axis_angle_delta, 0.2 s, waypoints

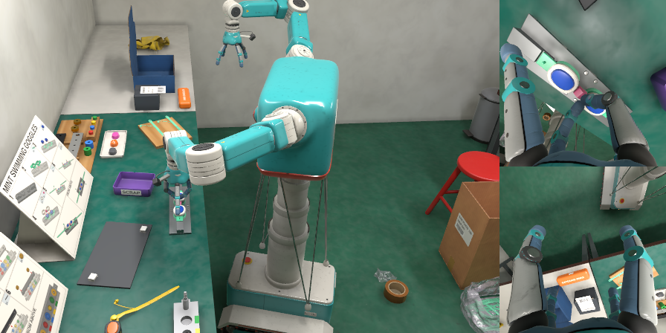R 345 -419 255, -1 0 -100, 70 72 -1, 126, tips 0 -73 123, 72 0 123, 0 72 123, -72 0 123. L 359 325 52, 0 0 -100, 96 29 0, 0, tips 0 5 119, 95 0 109, 0 -6 117, -96 0 108. Base. Camera -75 1558 1043, 13 -82 -55, -98 -19 4

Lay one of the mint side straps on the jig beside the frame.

right position: 0.0 0.0 0.0
left position: 1.1 -1.7 0.7; rotation: 0.00 0.00 -1.00 9.6; gripper: 2.3; thumb: 0.0 1.3 -0.7; index: 0.1 0.0 -0.1; middle: 0.0 -1.3 -0.5; ring: 0.0 0.0 0.1
base: 0.0 0.0 0.0
